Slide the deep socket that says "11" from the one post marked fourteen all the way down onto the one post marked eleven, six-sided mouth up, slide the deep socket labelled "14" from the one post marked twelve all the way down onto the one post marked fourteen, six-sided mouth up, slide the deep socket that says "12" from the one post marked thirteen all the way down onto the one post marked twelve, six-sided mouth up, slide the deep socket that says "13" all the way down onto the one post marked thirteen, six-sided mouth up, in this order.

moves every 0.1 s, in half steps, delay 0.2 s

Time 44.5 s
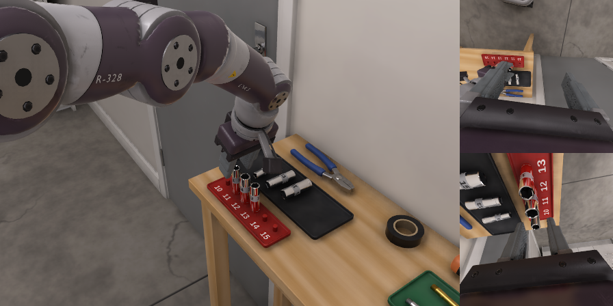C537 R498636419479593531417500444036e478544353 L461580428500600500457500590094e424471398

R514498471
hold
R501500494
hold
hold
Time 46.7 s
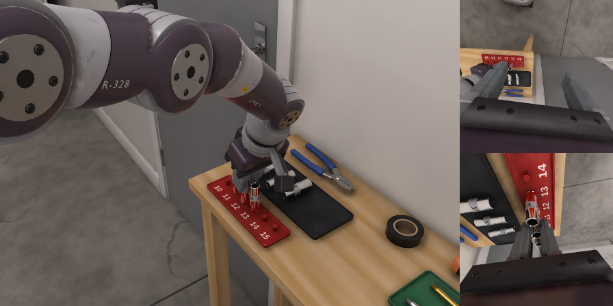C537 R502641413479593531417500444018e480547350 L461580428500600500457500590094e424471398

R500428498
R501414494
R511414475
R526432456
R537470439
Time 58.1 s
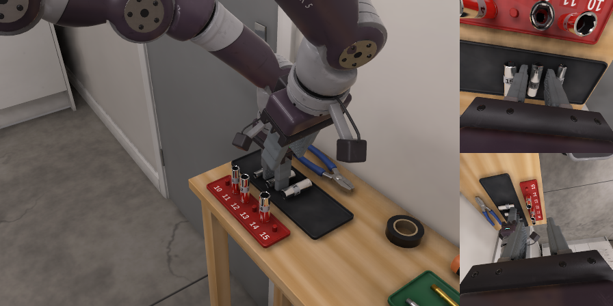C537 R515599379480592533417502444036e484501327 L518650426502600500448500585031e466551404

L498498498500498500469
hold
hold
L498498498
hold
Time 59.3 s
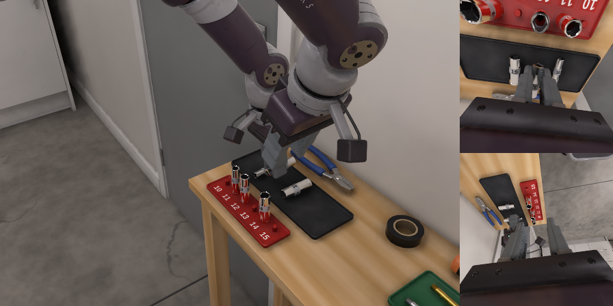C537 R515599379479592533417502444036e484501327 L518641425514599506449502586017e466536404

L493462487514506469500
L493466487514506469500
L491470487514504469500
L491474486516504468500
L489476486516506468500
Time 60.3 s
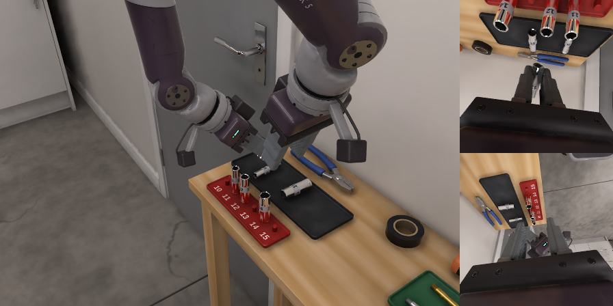C537 R515599379479592533417502444036e484501327 L514624418568570524461507592017e459516398

L490482482505512464500
R496498501 L490482480505514466500
R488498519 L490484480505516466500
R479498537 L490484480507516466500
R475498546e495504515 L488486480508516468500e463554508
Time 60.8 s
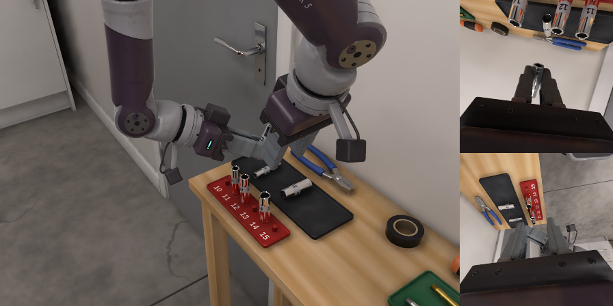C537 R515599380479592533417502444036e484501327 L511620413588544518474512596017e457524401

R473498548 L488486480510518467500
R471498549 L485484478512520469500
R474498550 L485486478512518471500
R474500550 L485490478513520473500
R475498548 L486490480515520474500
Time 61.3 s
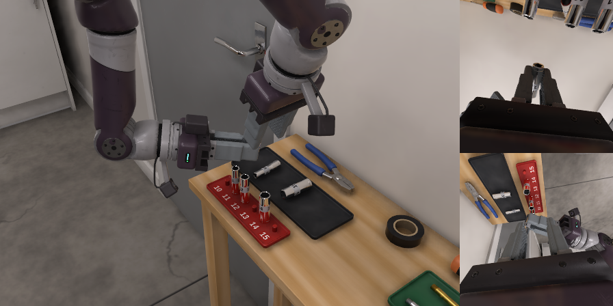C537 R508599393480592533417502444036e481503333 L508616408599516506493508599017e451536404

R476498544 L489490484512516481500
R481498537 L491492487509510486500
R488498519 L494496491
R495498503 L497498495502502498500
hold
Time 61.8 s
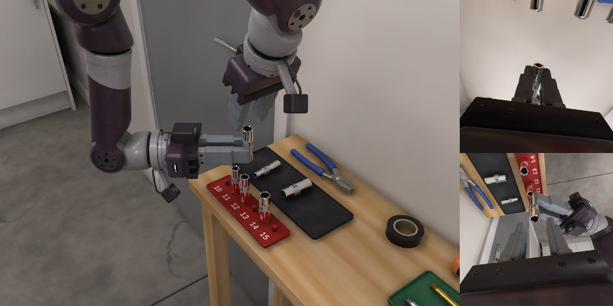C537 R503599405480592533417502444036e478507340 L505614404600498494506498600017e447546408

hold
hold
hold
R499516496500500502500
R501534494
R501542494500498502500
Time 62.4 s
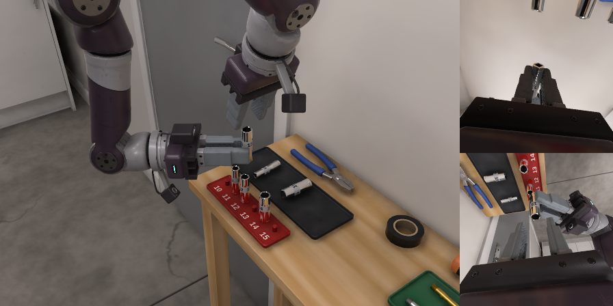C537 R503599405480592533417502444036e478507341 L505614404600498493507498600017e447546408

R501536496
R500520498
hold
R497498496
R497498496500500500464
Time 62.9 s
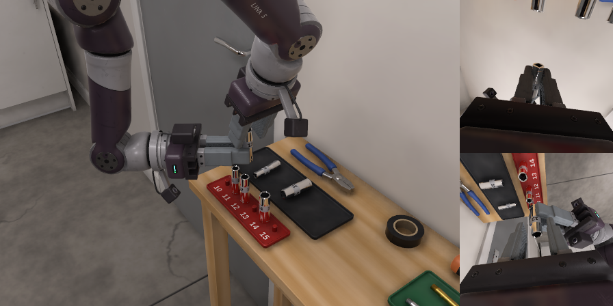C537 R503608404478592533417500444036e480513342 L505614404600498493507498600017e447546408

hold
hold
hold
hold
hold
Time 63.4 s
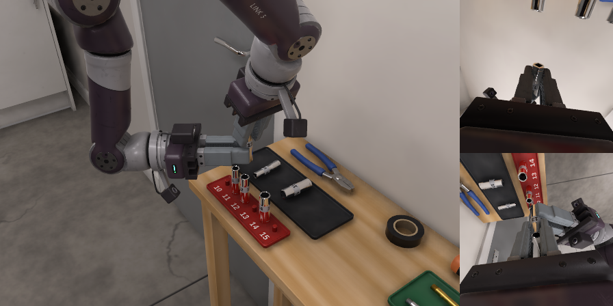C537 R503608404478592533417500444017e480513342 L505614404600498493507498600017e447546408

hold
hold
hold
R497498496
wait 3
L500498498502500500519
hold
L500498498500500500500
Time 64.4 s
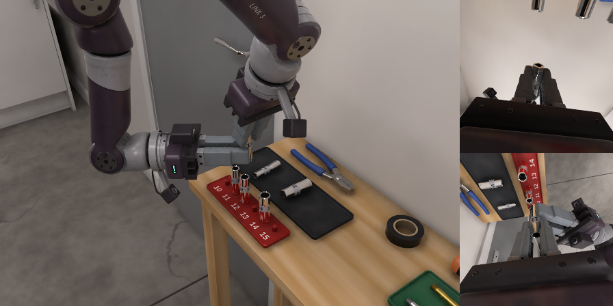C537 R503608404478592533417500444017e480513342 L505614404600498493507498600017e447546408

hold
L484500499499498504500
L453502501498494513500
L436506509496490521500
L438510517493486528500
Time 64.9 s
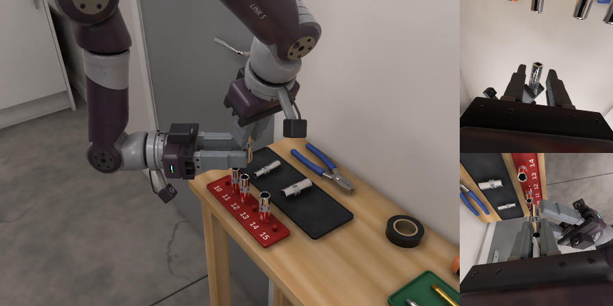C537 R503608404478592533417500444017e480513342 L503614404600500494506498600036e446546409

L448516523494484532500
L457518527495484534500
R504510501 L463518528493484534500
R512532508498502498500 L467516527493482534500
R514554509 L467516527493482534500
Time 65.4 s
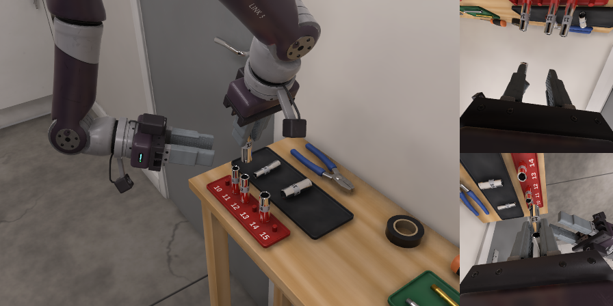C537 R503609404478592533417500444017e480513342 L488618410596527507492503600036e441536414

R512564510498502498500 L465518530493482534500
R507568505 L463518530493482536500
R502566502 L463516528495482536500
R500558498 L463514528495482534500
R500546498 L462514526493484534500
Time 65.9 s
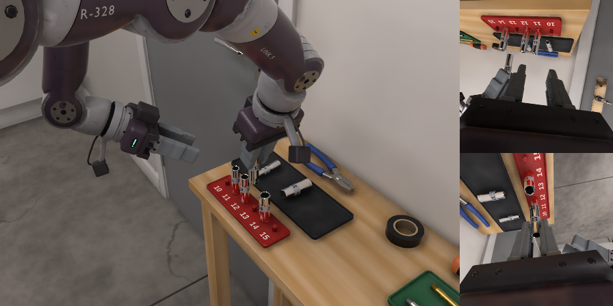C537 R506624407478593530417499444017e483527346 L479623418581556518476504597036e439524415

R500534498 L466512523494486532500
R500524498 L475510517495488526500
R499512496 L484506509497490517500
L493500504
hold
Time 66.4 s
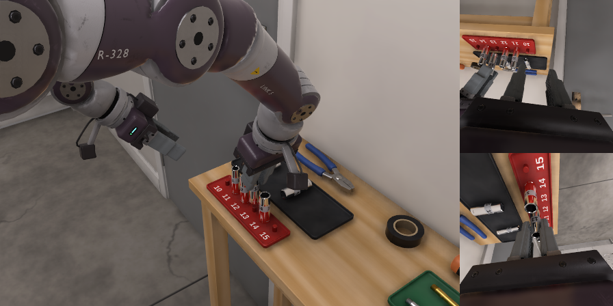C537 R506635407479593531417499445017e483537347 L471626425561575524463501593036e438514414

hold
R498504498
R498512498
R500514498
R500512498
R500512498
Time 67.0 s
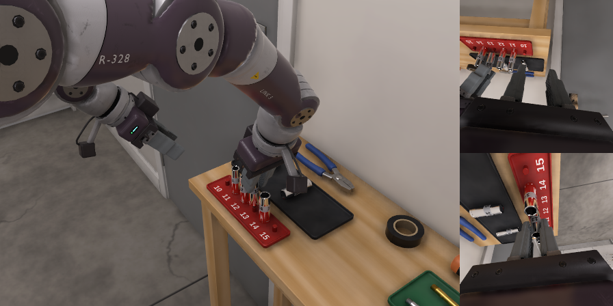C537 R506637407479593531417499445017e483539347 L471627425560576525462500592036e439513414

R499514496
R499512496
R500508498
hold
hold
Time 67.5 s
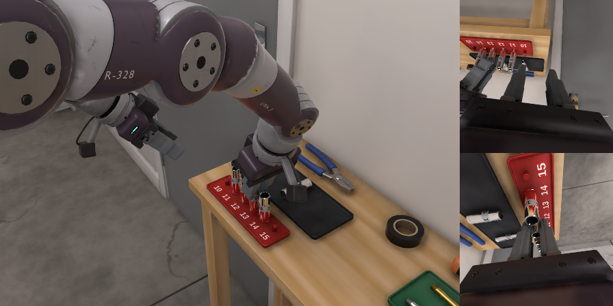C537 R506641407479593531417500445017e484543347 L471627425560576525462500592036e439513414

R497500496
hold
R497500496500500500519
hold
R500498498
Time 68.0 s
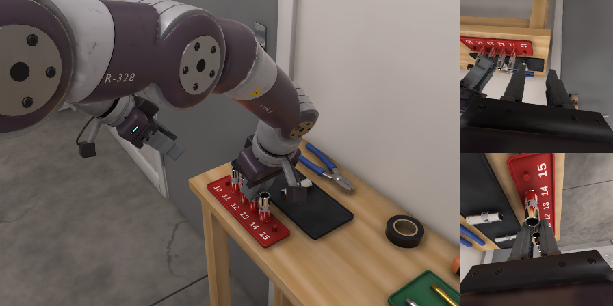C537 R506641407479593531417500445022e484543347 L471627425560576525462500592036e439513414

hold
R500486498
R497464496
R497440495
R496422491
R494414481
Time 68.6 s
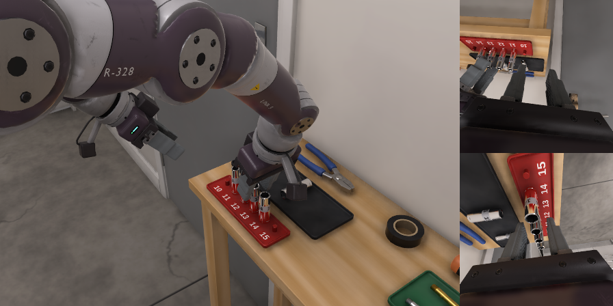C537 R506638407479593531417500445036e483541347 L471627425560576525462500592036e439513414

R491412467
R489418455
R488424451
R487436456498498500500
R489450466
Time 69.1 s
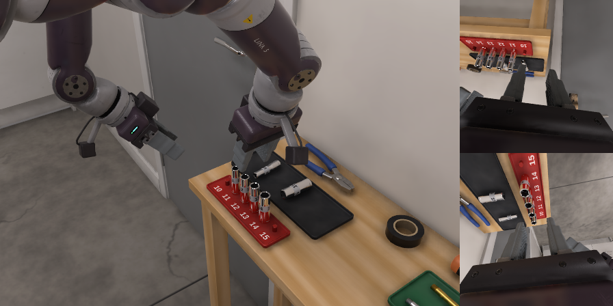C537 R504617401480593532417501445036e481518342 L471627425560576525462500592036e439513414

R493468477
hold
hold
hold
hold
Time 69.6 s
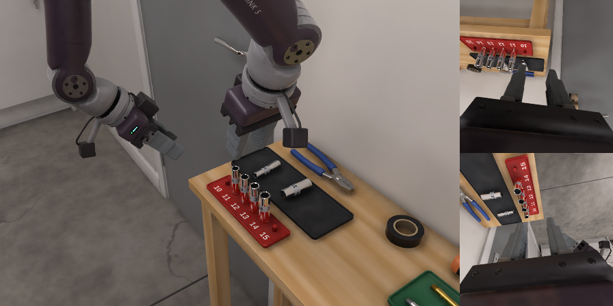C537 R502606394479593531417500444036e479507337 L471627425560576525462500592036e439513414

hold
hold
hold
hold
hold
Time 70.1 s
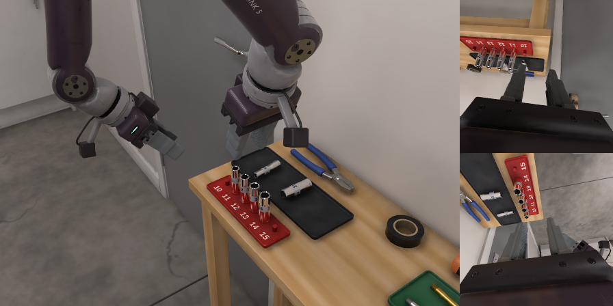C537 R502606394479593531417500444036e479507337 L471627425560576525462500592036e439513414

hold
hold
hold
hold
hold
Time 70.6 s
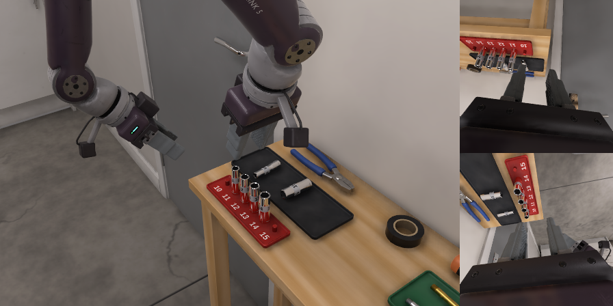C537 R502606394479593531417500444036e479507337 L471627425560576525462500592036e439513414

done
